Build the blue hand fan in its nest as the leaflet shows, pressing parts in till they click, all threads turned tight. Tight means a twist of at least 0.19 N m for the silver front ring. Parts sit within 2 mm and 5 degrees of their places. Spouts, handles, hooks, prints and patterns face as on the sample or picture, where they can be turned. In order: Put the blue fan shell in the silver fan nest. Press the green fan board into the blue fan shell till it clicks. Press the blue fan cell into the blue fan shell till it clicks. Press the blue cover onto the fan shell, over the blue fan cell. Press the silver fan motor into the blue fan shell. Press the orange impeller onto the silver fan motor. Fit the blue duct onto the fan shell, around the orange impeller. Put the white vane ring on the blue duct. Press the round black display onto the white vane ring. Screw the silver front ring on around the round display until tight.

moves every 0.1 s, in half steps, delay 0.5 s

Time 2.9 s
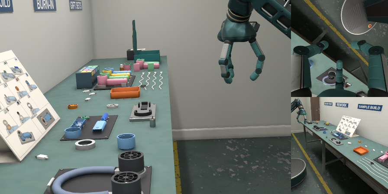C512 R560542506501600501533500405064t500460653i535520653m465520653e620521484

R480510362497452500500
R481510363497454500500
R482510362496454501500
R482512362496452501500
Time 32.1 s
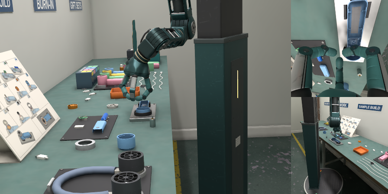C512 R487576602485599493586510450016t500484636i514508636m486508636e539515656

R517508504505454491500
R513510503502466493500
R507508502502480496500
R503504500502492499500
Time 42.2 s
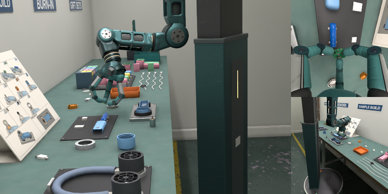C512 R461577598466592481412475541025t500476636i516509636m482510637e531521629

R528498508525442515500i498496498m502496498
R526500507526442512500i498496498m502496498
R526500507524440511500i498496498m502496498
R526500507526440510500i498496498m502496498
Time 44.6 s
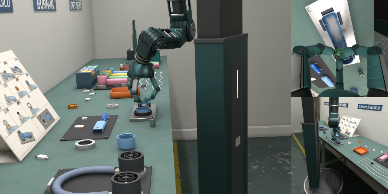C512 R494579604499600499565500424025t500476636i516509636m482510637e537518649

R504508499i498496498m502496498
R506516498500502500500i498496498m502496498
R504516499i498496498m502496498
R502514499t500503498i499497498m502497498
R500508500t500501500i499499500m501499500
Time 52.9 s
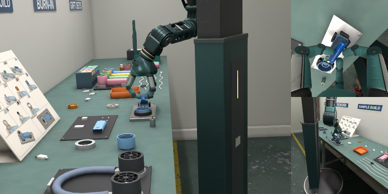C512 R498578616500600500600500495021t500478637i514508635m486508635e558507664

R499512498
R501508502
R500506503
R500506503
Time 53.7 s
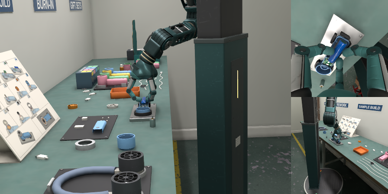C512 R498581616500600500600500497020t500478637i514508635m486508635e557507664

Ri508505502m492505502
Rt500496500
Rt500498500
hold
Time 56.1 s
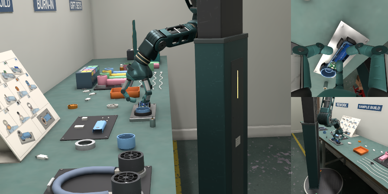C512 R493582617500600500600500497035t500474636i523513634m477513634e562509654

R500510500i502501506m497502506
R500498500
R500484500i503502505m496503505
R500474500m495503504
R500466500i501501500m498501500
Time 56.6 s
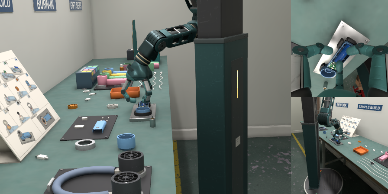C512 R493582617500600500600500497035t500474636i523513634m478513634e562509654

R501468502i500500497m501500497
R501480502
Ri499500498
hold
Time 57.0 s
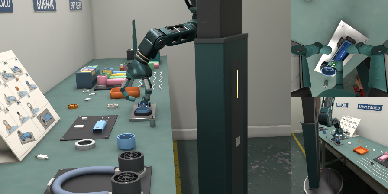C512 R493579617500600500600500497042t500471636i525515640m474515640e562509655

hold
Rt500498503i502501502m498501502
Rt500487511i512507511m488507511
Rt500470517i529517517m471517517
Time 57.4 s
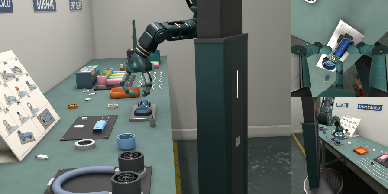C512 R493575617500600500600500497041t500471636i525514637m475514637e563508656

Rt500457514i539523514m461523514
Rt500461506i536521505m464521505
Rt500472499i523513499m477513499
hold
hold
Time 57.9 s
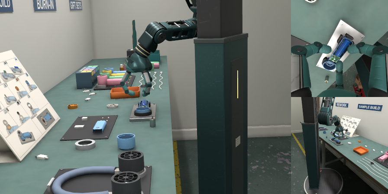C512 R493575617500600500600500497047t500468640i528516640m472516640e563508656

hold
R496494495t500511500i495497500m505497500
R491486486t500515500i490494500m510495500
R484486471m510494500
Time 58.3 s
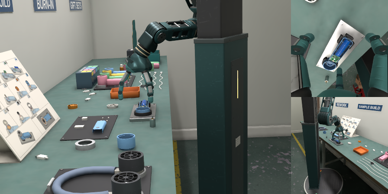C512 R493575617500600500600500497147t500419653i571541653m429541653e563508656

R477488459t500507499i491495499m509495499
R470492447t500504500i491495500m509495500
R465496435t500504500i490494500m509495500
R462500428t500505500i490494500m510494500
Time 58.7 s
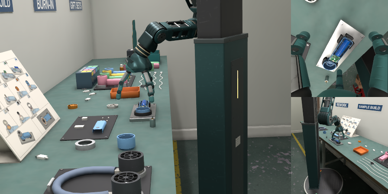C512 R493574617500600500600500497148t500418653i572541653m428541653e562508656

R459502425t500507500i490494500m510494500
R458504423t500507500i490494500m510494500
R458506423t500508500i490494500m510494500
R458508423t500508500i490494500m510494500
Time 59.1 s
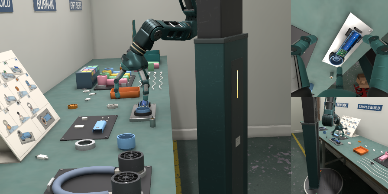C512 R487572607500600500600500497118t500432652i558533653m442533653e549514653

R458508426t500508500i490494500m510494500
R459510425t500508500i496497500m504497500
R459512425t500510500i495497500m505497500
R460512429t500512500
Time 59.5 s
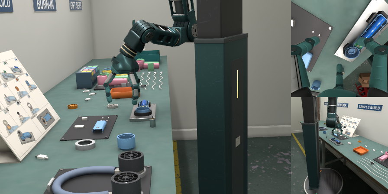C512 R479572591500600500600500497094t500440652i546526653m454527653e536520641

R465512438t500508499i487493497m513493497
R471512449t500501500i499499500m501499500
R477510459t500501500i499500500m501500500
R484510471t500502501i505503501m495503501
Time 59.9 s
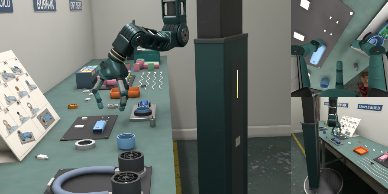C512 R470574575500600500600500497073t500450652i537521653m463521653e525521626

R490510482
hold
R499502498
hold
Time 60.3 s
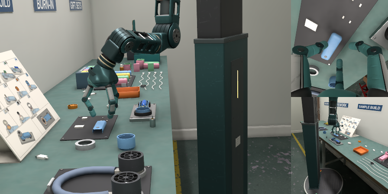C512 R463577563500600500600500497057t500458652i530517652m470517652e518520616

hold
R500514500500502500500
R500530500
R500534500
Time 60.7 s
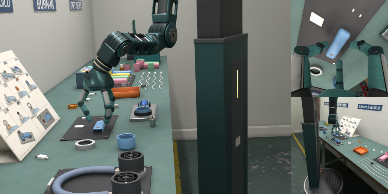C512 R461579559500600500600500497061t500461653i534519652m466520652e516519614

R500528500
R500516500
hold
hold
Rt500504500i498499500m502499500
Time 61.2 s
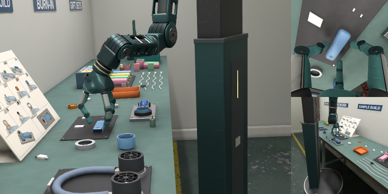C512 R461582559500600500600500496061t500461653i534519652m466520652e516519613

Rt500509500i493496500m507496500
Rt500513500i490494500m510494500
Rt500506500i490494500m510494500
Rt500501499i501500500m505497500
Rm506497500
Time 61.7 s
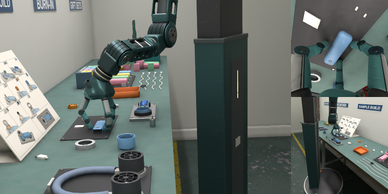C512 R461585559500600500600500496061t500461653i534519652m466520652e516519613

Rt500508498i495497498m504498498
Rt500512497i489494497m507496497
Rt500514496i486492496m511493495
Ri488493496
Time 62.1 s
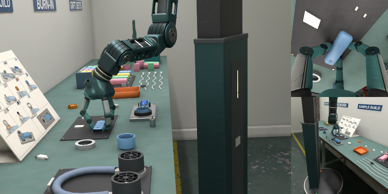C512 R461585559500600500600500496046t500468654i527516653m473516653e516519613

Ri492495497
Rm509494496
Ri494496497m509493496
R500498500i494495497m508493496
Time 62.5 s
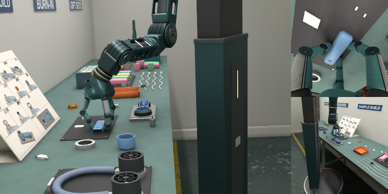C512 R461585559500600500600500496044t500469653i525515652m475515653e516519613

R502486506i494495497m508493496
R509472514i494495498m508492497
R524464535i494494498m507492497
R541466559i494494498m507492497
R559468584i494494497m507491496
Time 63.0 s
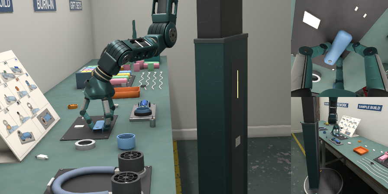C512 R461585559500600500600500496041t500468653i523513652m476514652e516519613

R568470599i495494497m507491496
R573476605i495494497m507491496
R573480608i495494498m506491497
R573486608i495494498m506490497
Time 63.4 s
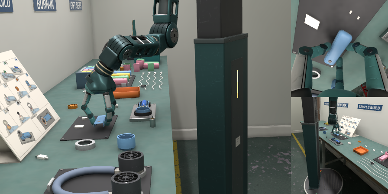C512 R465580564500600500600500496041t500468653i523513652m476514652e521521620

R572490607502502499500i496494498m506490497
R567496598i496493498m506490497
R557500582i496493498m506490497
R541508559500500500500i496493498m506490497
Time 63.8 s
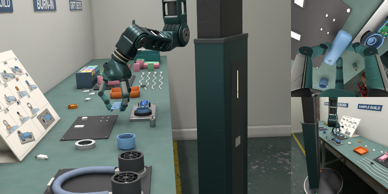C512 R479574585500600499600500496041t500468653i523513652m476514652e535520642

R525514537i496493498m506490497
R511512517i496493498m506490497
Ri496493498m506490497
Ri497493498m506490497
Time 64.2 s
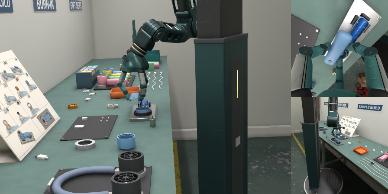C512 R493572606500600500600500495041t500468653i523513652m476514652e549511662

Ri497493498m506490497
Ri497492498m506490497
R499508498502500499500i497492498m506490497
R500514497i497492498m506491497
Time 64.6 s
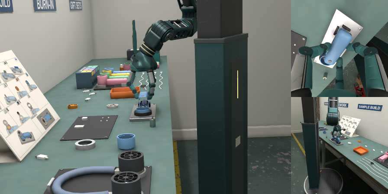C512 R498574613500600500600500495041t500468653i523513652m476514652e552508667

R500516497503500500500i497492498m506491497
R500514500i497492498m506491497
R500512500i498492498m506491497
R500512500t500510497i498495499m505493498
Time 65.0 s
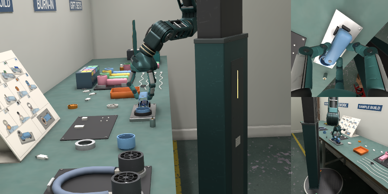C512 R498574613500600500600500495041t500468653i523514652m476514652e552508666

Rt500504499i499498499m502498499
Rt500499500i501500500m499500500
Rt500499500i501501500m499501500
Rt500499500i502501500m498501500
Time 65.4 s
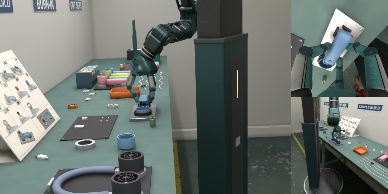C512 R498577613500600501600500495041t500468653i523514652m476514652e550509666

Rt500498500i503501500m498501500
Rt500496500i504502500m496503500
Ri504502500m496503500
Rt500499499i503502500
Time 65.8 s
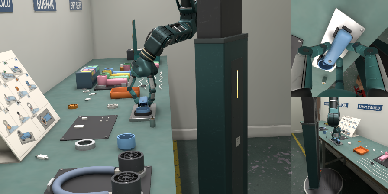C512 R498578613500600501600500495044t500466653i524514652m475515652e550509666

Rt500501499
R500498500t500502499i502501500
R500488500
R500476500t500501500
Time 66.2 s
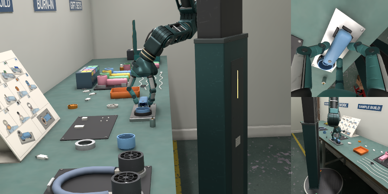C512 R498578613500600501600500495052t500463653i528516652m471517652e550509666

R498472501
R497474503t500503500i499499500m502499500
R492482506497500500500t500505500i497498500m504498500
R486490509t500505500
R488496507t500505500i497498500m504498500
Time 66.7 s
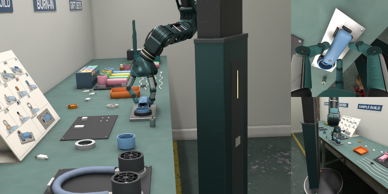C512 R498577613500600501600500495054t500464652i530517652m470518652e550508666

Rt500505500i497498500m504498500
Rt500505500i497498500m504498500
Rt500505500i497498500m504498500
Rt500505500i497498500m504498500
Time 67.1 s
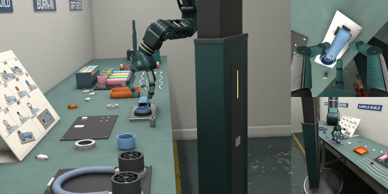C512 R497572614500600500600500495049t500468652i529517652m472516652e555508664

Rt500505500i497498501m504498500
R500502500t500505500i497498500m504498500
R500504500t500505500i496498500m504498500
R500504500t500505500i496498500m504498500
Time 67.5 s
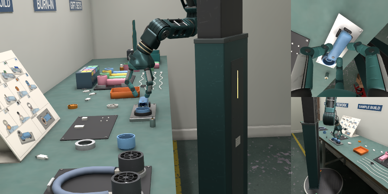C512 R495572614500600500600500495039t500474652i525515652m476514652e557508662

R500504500t500505500i496498500m504498500
R500506500t500505500i496498500m504498500
R500506500t500505500i496498500m504498500
R500506500t500505500i496498500m504498500
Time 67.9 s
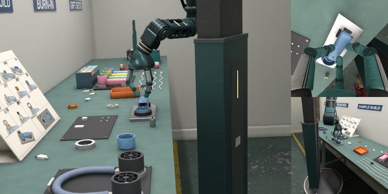C512 R495572614500600500600500495029t500480652i522513652m480511652e557508662

Rt500505500i496498500m504498500
R500504500t500505500i496498500m504497500
R500506500t500505500i496498500m504497500
R500510500t500504500i496498500m505497500
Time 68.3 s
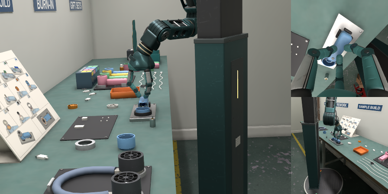C512 R495573614500600500600500495018t500486652i518510652m484509652e557508662

R501516502t500503500i496498500m504497500
R503520503i496498500m505497500
R503526503i496497500
R503528503i495497500
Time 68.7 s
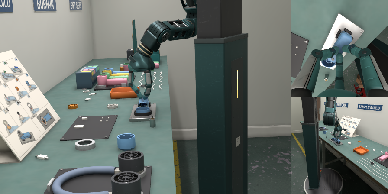C512 R495574614500600500600500495008t500492653i513508652m489506653e556508662

hold
Ri495497500
hold
Rt500506497i493496496m508495496
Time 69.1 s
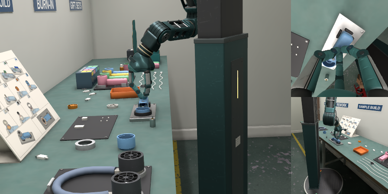C512 R495574614499600499600501495002t500494653i510506653m491505653e557508662

R503530503t500514492i483490489m518490488
R501532504t500521487i475486481m526485480
Rt500522486i474485480m527484479
hold
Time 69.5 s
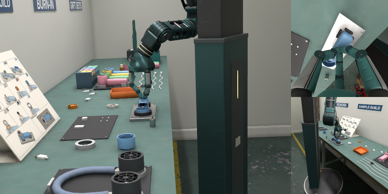C512 R495574614499600500600501495000t500494653i509505653m492505653e556508662

Rm526485480
hold
hold
R505530503
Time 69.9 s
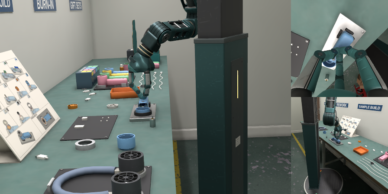C512 R495574614499600499600501495000t500496652i507504652m493504652e556508662

R505532503
hold
R504534505
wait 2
R504524502
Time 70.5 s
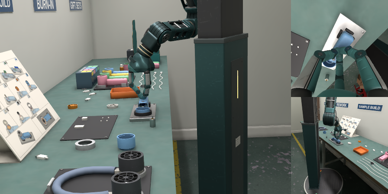C512 R495574614498600500600502495000t500496652i507504651m493504652e556508662

R504516502
R504510502500500497500
R504506502
hold
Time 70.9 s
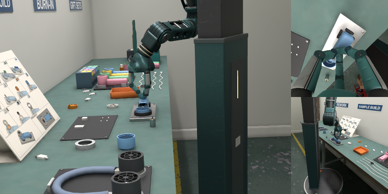C512 R495574614498600500600502495000t500496652i507504651m493504652e556508662

R504506502
R503506503
R499506506
R497506503
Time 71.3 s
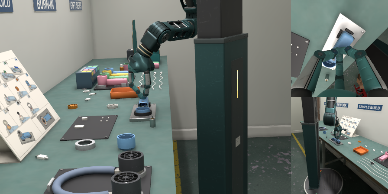C512 R495574614499600500600501495000t500496652i507504651m494504652e556508663

R497506500
R499506496
R501506494
R502506496
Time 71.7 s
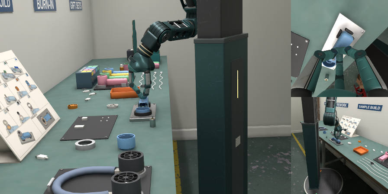C512 R495574614499600500600501496000t500495652i506504652m494504652e557508662

R504506499
R506508501
R505510503
R504512505
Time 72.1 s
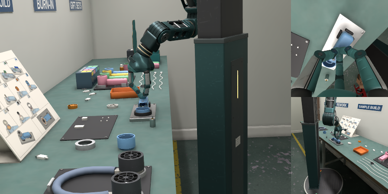C512 R495574614499600500600501495000t500495652i506504652m494504652e556508662

R501514504
R503518503
R501520502
R504524502
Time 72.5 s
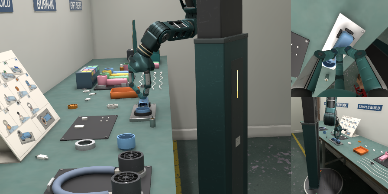C512 R495574614499600500600501495000t500495652i506504651m494504652e556508663

R506526501
R507530502
R505532503
R505534503
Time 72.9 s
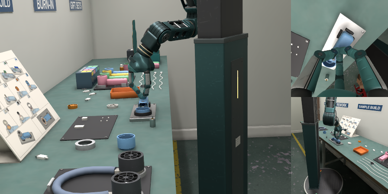C512 R495574614499600500600501496000t500496652i506504652m494504652e556508662

hold
hold
R505532503
R505530503
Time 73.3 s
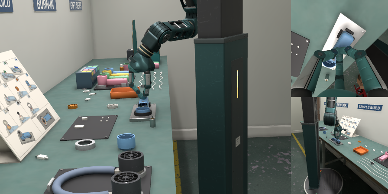C512 R495574614498600499600502496000t500496652i506504651m494504652e556508663

R505526503
R505522503
R505518503
R505514503
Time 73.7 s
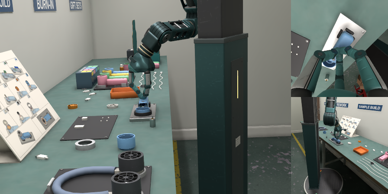C512 R495574614498600499600502496000t500496652i506504651m494504652e556508663

R505510503
R505506503t500520487i476486481
R505502503t500508493i487493489m514492489
R505498503t500484500i510506499m491505499
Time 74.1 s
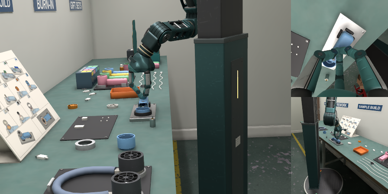C512 R495574614498600500600502496000t500496652i506504651m494504652e556508663

R504494502t500468501i526515501m474515501
R500490500t500468502i527516503m473516502
R499490498i521512502
R499490498
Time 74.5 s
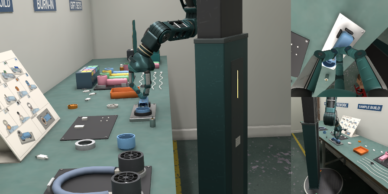C512 R495574614499600500600501496000t500495652i506504651m494504652e556508663

R500492500
R500494500
R500496500
R500496500
